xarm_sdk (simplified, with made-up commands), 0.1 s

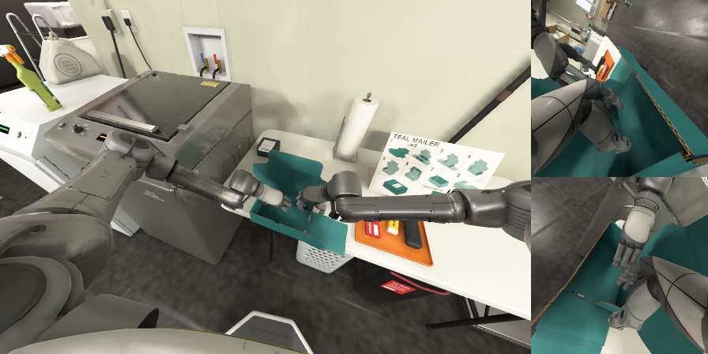R 567 -92 854, 12 -21 -97, 37 92 -16, 60, tips 13 14 134, 25 91 136, 6 90 136, -12 114 131. L 596 55 801, 39 -12 -91, 17 98 -6, 59, tips 12 -13 134, 25 -88 136, 7 -88 135, -11 -89 131. Base. Head 11 46. Camera 136 15 1467, 68 13 -72, 19 -98 0
right.set_servo_cartesian([566.5, -91.6, 853.9, -170.8, 10.7, 159.7])
right.set_gripper_position(492)
right.move_thumb(12.6, 14.2, 134.1)
right.move_index(25.1, 90.6, 135.7)
right.move_middle(5.8, 90.2, 135.5)
right.move_ring(-11.5, 113.6, 131.2)
left.set_servo_cartesian([596.1, 54.5, 800.7, -176.2, 24.0, 172.0])
left.set_gripper_position(483)
left.move_thumb(12.4, -13.3, 134.2)
left.move_index(24.5, -88.5, 135.7)
left.move_middle(6.6, -88.5, 135.4)
left.move_ring(-11.1, -88.5, 131.2)
base.move(0.0, 0.0, 0.0)
head.move(11.0, 46.0)

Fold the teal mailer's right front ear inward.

right.set_servo_cartesian([547.2, -96.1, 854.4, -175.7, 12.8, 150.8])
right.set_gripper_position(487)
right.move_thumb(12.1, 13.4, 134.0)
right.move_index(25.0, 89.7, 135.5)
right.move_middle(6.3, 89.5, 135.3)
right.move_ring(-11.5, 113.9, 130.9)
left.set_servo_cartesian([601.9, 49.6, 777.2, -176.2, 24.2, 172.0])
left.set_gripper_position(482)
left.move_thumb(12.4, -13.4, 134.2)
left.move_index(24.4, -88.1, 135.7)
left.move_middle(6.5, -88.0, 135.7)
left.move_ring(-11.1, -88.7, 131.2)
base.move(0.2, 0.0, 0.0)
